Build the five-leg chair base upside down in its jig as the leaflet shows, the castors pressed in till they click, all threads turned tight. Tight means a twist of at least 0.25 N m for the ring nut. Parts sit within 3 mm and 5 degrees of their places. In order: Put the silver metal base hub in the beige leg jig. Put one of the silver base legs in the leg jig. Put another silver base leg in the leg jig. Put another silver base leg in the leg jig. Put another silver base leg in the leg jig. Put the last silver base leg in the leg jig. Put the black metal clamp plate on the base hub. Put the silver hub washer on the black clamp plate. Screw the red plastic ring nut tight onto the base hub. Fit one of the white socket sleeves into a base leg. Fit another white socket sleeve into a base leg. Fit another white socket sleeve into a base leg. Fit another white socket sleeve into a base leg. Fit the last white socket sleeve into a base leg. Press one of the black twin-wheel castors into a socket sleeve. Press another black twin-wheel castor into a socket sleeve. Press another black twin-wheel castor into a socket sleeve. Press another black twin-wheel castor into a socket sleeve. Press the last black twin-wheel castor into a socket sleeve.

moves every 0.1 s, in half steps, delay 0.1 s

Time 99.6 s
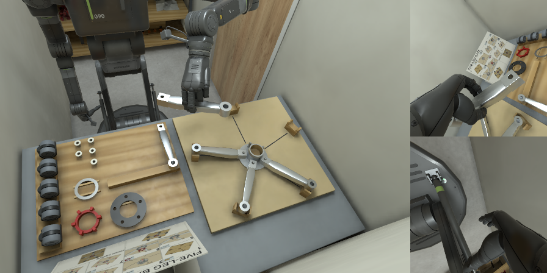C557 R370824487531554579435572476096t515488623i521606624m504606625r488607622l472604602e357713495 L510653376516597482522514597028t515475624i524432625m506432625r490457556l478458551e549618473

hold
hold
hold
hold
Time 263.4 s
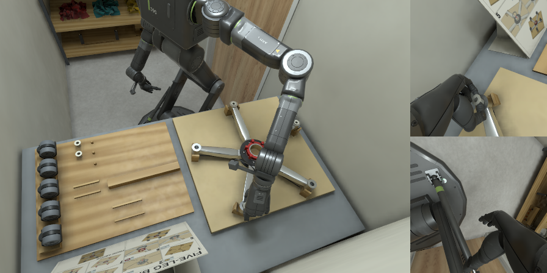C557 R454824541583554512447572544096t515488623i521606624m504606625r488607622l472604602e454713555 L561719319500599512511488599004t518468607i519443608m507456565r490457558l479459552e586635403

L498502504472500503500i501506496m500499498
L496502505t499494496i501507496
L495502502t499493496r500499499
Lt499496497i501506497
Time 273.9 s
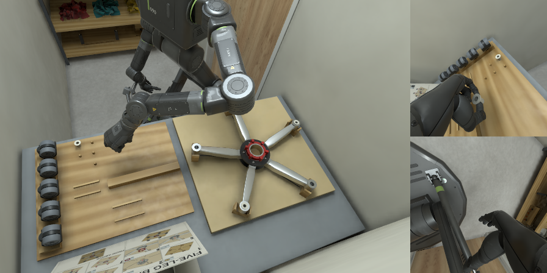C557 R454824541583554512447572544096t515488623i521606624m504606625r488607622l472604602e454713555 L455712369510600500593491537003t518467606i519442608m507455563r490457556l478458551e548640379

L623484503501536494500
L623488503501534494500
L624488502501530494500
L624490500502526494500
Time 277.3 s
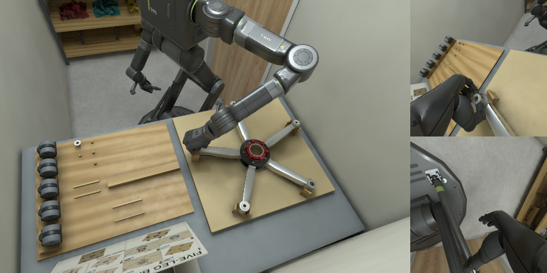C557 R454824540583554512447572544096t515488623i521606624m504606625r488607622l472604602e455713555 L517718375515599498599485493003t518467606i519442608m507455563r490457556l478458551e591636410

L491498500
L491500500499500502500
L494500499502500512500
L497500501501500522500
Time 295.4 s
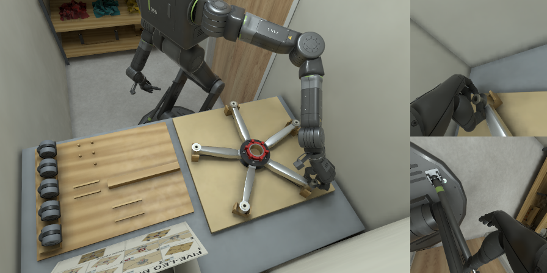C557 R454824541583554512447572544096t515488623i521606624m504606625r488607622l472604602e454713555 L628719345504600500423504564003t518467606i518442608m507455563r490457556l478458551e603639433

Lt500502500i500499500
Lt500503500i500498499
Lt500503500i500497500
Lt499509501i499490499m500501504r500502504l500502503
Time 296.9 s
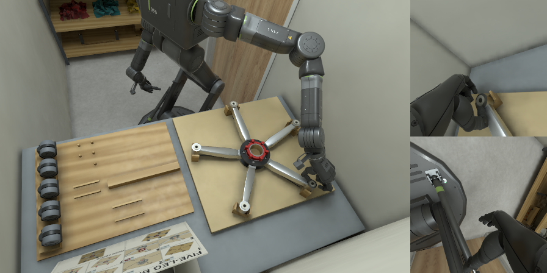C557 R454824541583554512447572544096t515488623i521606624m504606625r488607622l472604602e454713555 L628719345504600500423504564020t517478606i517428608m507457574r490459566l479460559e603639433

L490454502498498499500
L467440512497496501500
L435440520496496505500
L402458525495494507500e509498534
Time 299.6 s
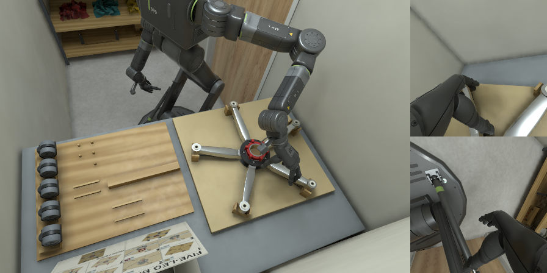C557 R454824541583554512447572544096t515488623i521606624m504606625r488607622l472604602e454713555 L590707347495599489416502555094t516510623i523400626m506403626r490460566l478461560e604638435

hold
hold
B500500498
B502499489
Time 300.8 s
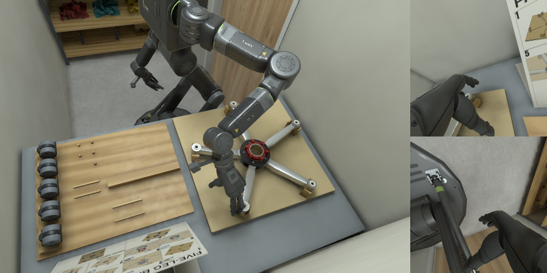C557 R461824545583554487462572558096t515488623i521606624m504606625r488607622l472604602e465713559 L535707320493599491436502577096t515512623i524394624m506394625r490460566l478461560e576638403

B506497463
B503498479
B501500490
B503500485
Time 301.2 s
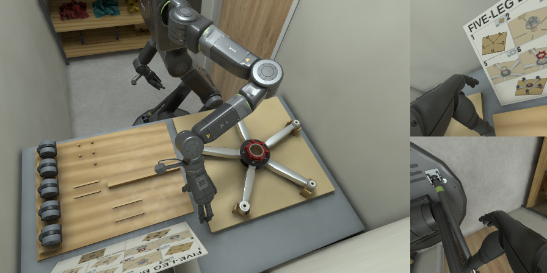C557 R463824547582554479468572561096t515488623i521606624m504606625r488607622l472604602e469713560 L515707316492599492443502582096t515512623i524394624m506394625r490460566l478461560e562638392

B506500469
B509500451
B511500439
B512500434
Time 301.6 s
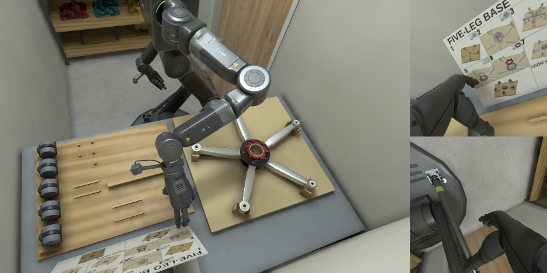C557 R467824547579554471474572564096t515488623i521606624m504606625r488607622l472604602e473713559 L494707311491599493453502588096t515512623i524394624m506394625r490460566l478461560e550638384

B513500433
B512500436
B510500444
B507500456
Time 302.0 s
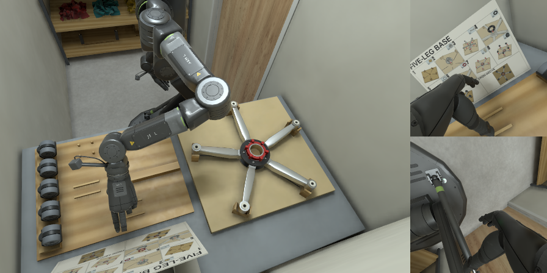C557 R473824545571554455489572568096t515488623i521606624m504606625r488607622l472604602e483713556 L449707310490599495473502596096t515512623i524394624m506394625r490460566l478461560e517638367

B505500472
hold
hold
B500500500
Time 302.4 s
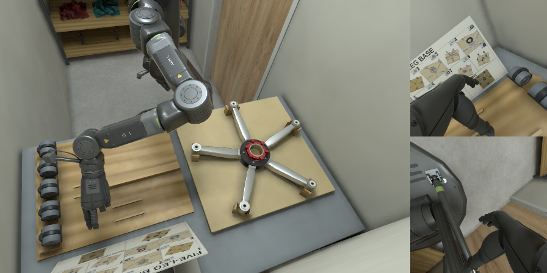C557 R474824545568554451492572569096t515488623i521606624m504606625r488607622l472604602e485713555 L438707311490599495477502597096t515512623i524394624m506394625r490460566l478461560e509638365

hold
hold
L478494501499498502500t500490501i500504501m500505500
L462488503498496504500t500484501i500510501m500511500
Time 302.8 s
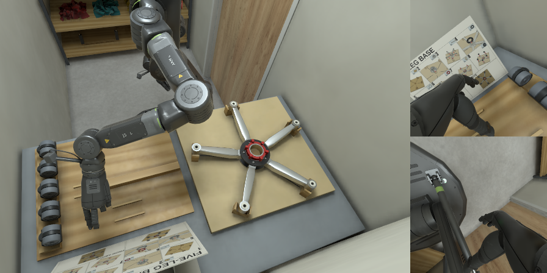C557 R474824545568554451492572569096t515488623i521606624m504606625r488607622l472604602e485713555 L437707311489599495477502597096t515509623i524395625m506395625r490460566l478461560e508638364

L441482494499496506500t500484501i500512501m500513500
L425480482500494509500t499486500i500512500m500512500
L409482465500494509500t499493500i500511500m500512500
L406486450499492508500t500498500i500499500m500502500
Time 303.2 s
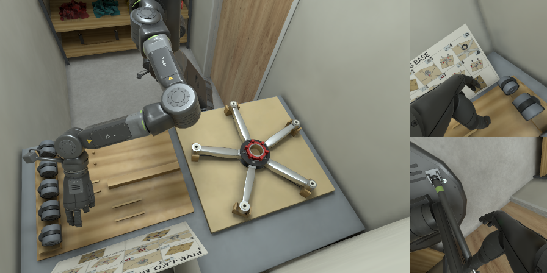C557 R474824545568554451492572569096t515488623i521606624m504606625r488607622l472604602e485713555 L424704308484599495474501596067t515492624i524410626m506410625r490460566l478461560e500638360

L413490445497492507500t501493500i500501500m500502500l500500499
L423494447497494507500t500498500i500502500m500502500l501500500
L442498457497496507500m500505500
L461500470498498506500i500504500
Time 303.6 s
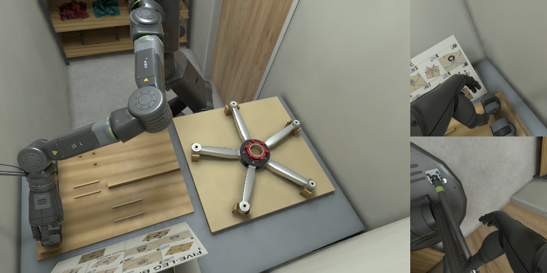C557 R474824545568554451492572569096t515488623i521606624m504606625r488607622l472604602e485713555 L407703296479597493469500595059t515488624i524413626m506414625r490460566l479461559e481637355

L479506484i500504500
L491510496t500498500i500499500
L499510502t500492500i500501500m500504500r500500499l500499499
L499506502t500501500i500502500m500501500r500500501l500499500
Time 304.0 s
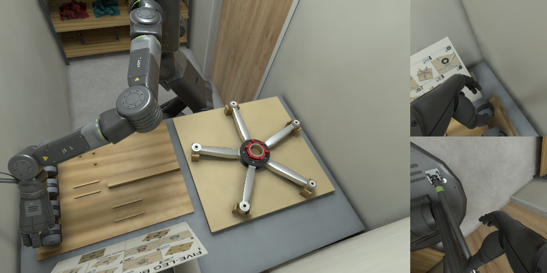C557 R474824545568554451492572569096t515488623i521606624m504606625r488607622l472604602e485713555 L403705293477597492468500595054t515486624i524415626m506418625r490459566l479461559e474636354

Lt500503500r500500501
Ll500500501
L498498504
hold
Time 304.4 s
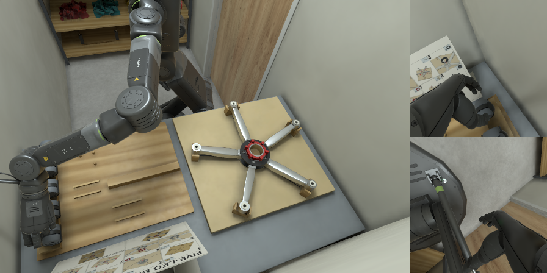C557 R474824545568554451492572569096t515488623i521606624m504606625r488607622l472604602e485713555 L403705292477597492468500595055t515488624i523418626m506418625r490460566l479460560e474636354

L499500502
L504510500500498500500
L509524500
L509538500501498498500
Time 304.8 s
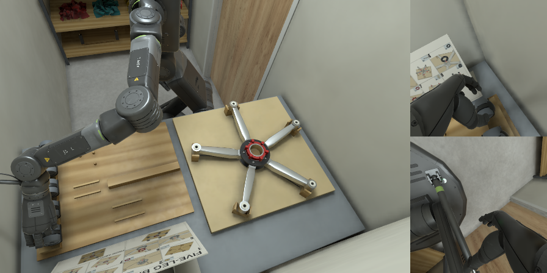C557 R474824545568554451492572569096t515488623i521606624m504606625r488607622l472604602e485713555 L404707292477597492468500595056t515489624i523418626m506418625r490460566l479461560e474636354

L509550500
L504552500500498500500
L502548501
L498538504
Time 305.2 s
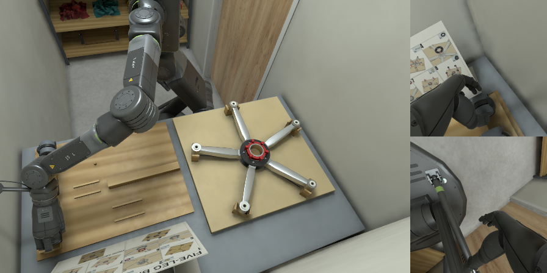C557 R474824545568554451492572569096t515488623i521606624m504606625r488607622l472604602e485713555 L405719292477597492466500594056t515489624i523418626m506418625r490460566l479461560e470637354

L499524502
L498512504
hold
hold
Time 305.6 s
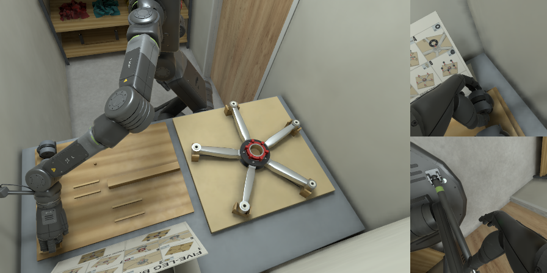C557 R474824545568554451492572569096t515488623i521606624m504606625r488607622l472604602e485713555 L406723292477597492466500594056t515489624i523418626m506418625r490460566l479461560e468637354

L497496501
Lt500497500i500502500m501503500
Lt500495500i500504500m501505500
Lt500495500i500505500m500505500
Lt500495500i500505500m500505500
Lt500501500i500506500m499500500
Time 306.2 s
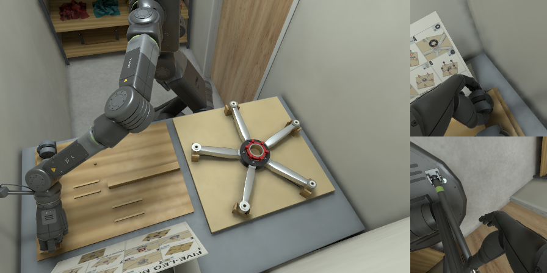C557 R474824545568554451492572569096t515488623i521606624m504606625r488607622l472604602e485713555 L406723292477597492466500594049t515485624i523421626m507422625r490460566l479461560e468637354

Lt500495499i500503499m500503499r500500499
Lt501480497i499508499m500509498r500500497l500500498
Lt503467492i499514497m500515496
L499494502t503464490i499517496m499516495r500500497l501500497
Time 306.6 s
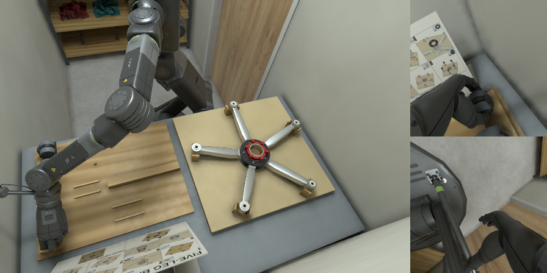C557 R474824545568554451492572569096t515488623i521606624m504606625r488607622l472604602e485713555 L406723292477597492466500594045t515484624i523424626m506424625r490459565l479460559e468637354

L499478502t503464489i498519495m499519494r500500497
L499456502r500500497l501500498
L500428504t504464489i498519496r500500497l500500498
L508408508502502501500r500500497l500500498
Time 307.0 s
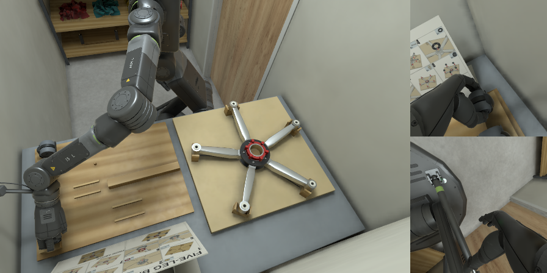C557 R474824545568554451492572569096t515488623i521606624m504606625r488607622l472604602e485713555 L406719292477597492466500594044t515483624i523424625m506424625r490460562l479460556e470637354

Re502500496 L536412527506504502500e585510511
L568432545510506502500r500499497l500499498
L583456549512508503500
L585468539512510503500
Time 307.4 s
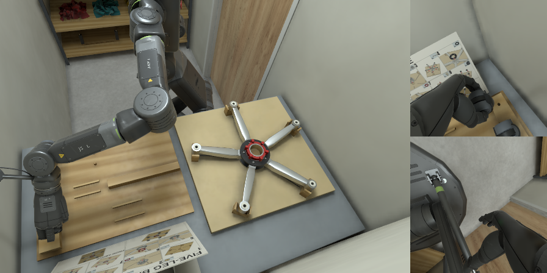C557 R474824545568554451492572569096t515488623i521606624m504606625r488607622l472604602e485713555 L413702297476597496468496595044t515483624i523424625m506424625r490459558l479460554e487638356

L565480522512508503500r499499499l500499498
L543488506510506502500
L520494500506504501500
Lr500499499
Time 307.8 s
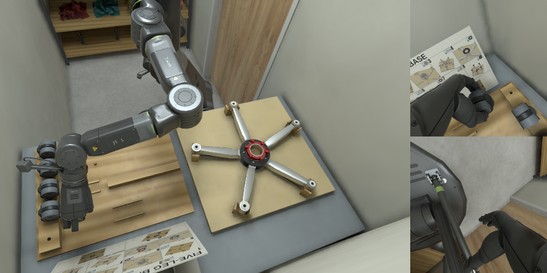C557 R474824545568554451492572569096t515488623i521606624m504606625r488607622l472604602e485713555 L429697302473596506474487596044t515483624i523424625m506424625r490458557l478459551e504639362

hold
hold
hold
B500500505
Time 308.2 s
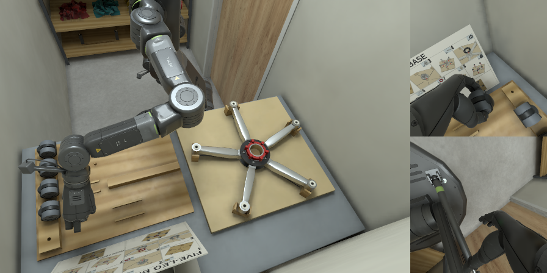C557 R474824545568554451492572569096t515488623i521606624m504606625r488607622l472604602e485713555 L429697302474596506475487596044t515483624i523424625m506424625r490458556l478459551e504639362

B500500513
B500500523
B500500531
B500500540
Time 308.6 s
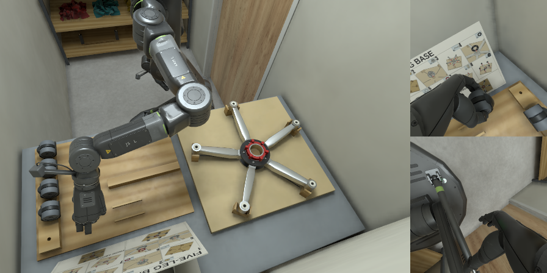C557 R471824545571554454489572568096t515488623i521606624m504606625r488607622l472604602e482713555 L438697301473596505470487595044t515483624i523424625m506424625r490458556l478459551e509639364

B500500549
B500500556
B500500562
B500500568
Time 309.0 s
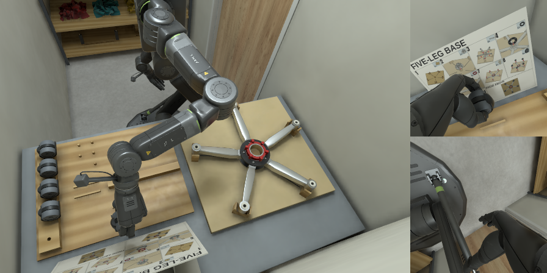C557 R462824545578554467477572565096t515488623i521606624m504606625r488607622l472604602e470713557 L472697299473596500454487588044t515483624i523424625m506424625r490458556l478459551e532639374

B500500572
B500500578
B500500581
B500500582
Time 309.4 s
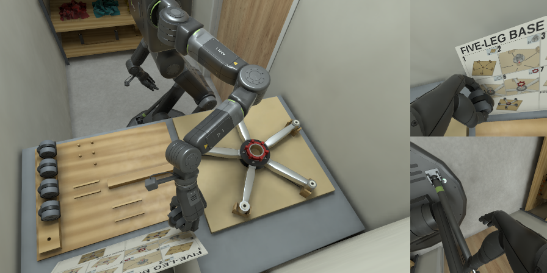C557 R450824543583554486463572558096t515488623i521606624m504606625r488607622l472604602e455713556 L516697305474596494435487575044t515483624i523424625m506424625r490458556l478459551e557639392

B500500582
B500500582
B500500581
B500500578
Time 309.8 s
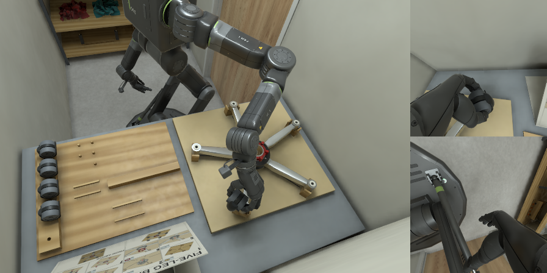C557 R439824538584554504451572549096t515488623i521606624m504606625r488607622l472604602e444713553 L554697320475596489421487560044t515483624i523424625m506424625r490458556l478459551e574639410

B500500575
B500500570
B500500564
B500500557
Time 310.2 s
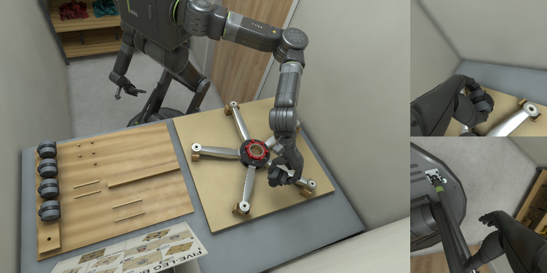C557 R430824531581554522442572537096t515488623i521606624m504606625r488607622l472604602e430713546 L590697343478596484410487541044t515483624i523424625m506424625r490458556l478459551e589639436

B500500550
B500500541
B500500533
B500500525
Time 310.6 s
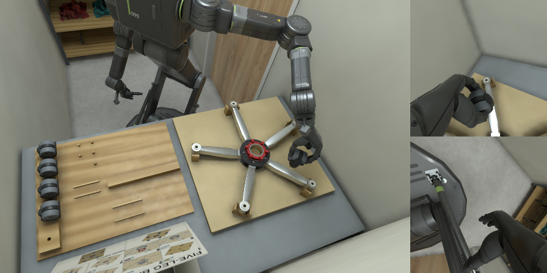C557 R425824525577554533437572529096t515488623i521606624m504606625r488607622l472604602e423713540 L610697362481596481405487528044t515483624i523424625m506424625r490458556l478459551e596639455

B500500515
B500500507
hold
hold
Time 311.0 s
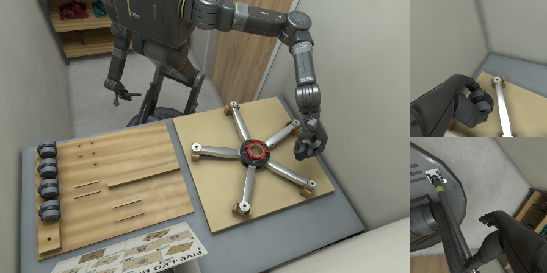C557 R424824523576554537436572526096t515488623i521606624m504606625r488607622l472604602e420713537 L615697368482596480404487524044t515483624i523424625m506424625r490458556l478459551e598639462

L513494499501504503500
L534488497501506507500
L556486483502508510500
L565488465504510511500
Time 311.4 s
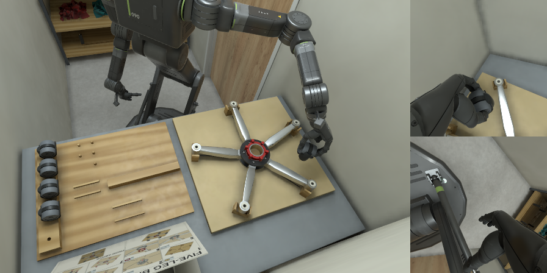C557 R424824523576554536436572526096t515488623i521606624m504606625r488607622l472604602e420713537 L622695366476595482406482527044t515483624i523424625m506424625r490458556l478459551e598639460

L567494455504510511500
L562500453503506508500
L547502462502504505500
L529502473501504503500
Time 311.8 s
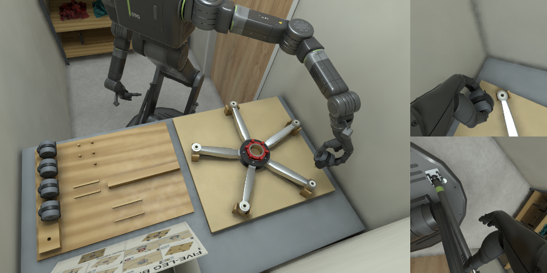C557 R424824523576554536436572526096t515488623i521606624m504606625r488607622l472604602e420713537 L635696357469594486409474532044t515483624i523424625m506424625r490458556l478459551e596638445

L514500489
hold
hold
hold
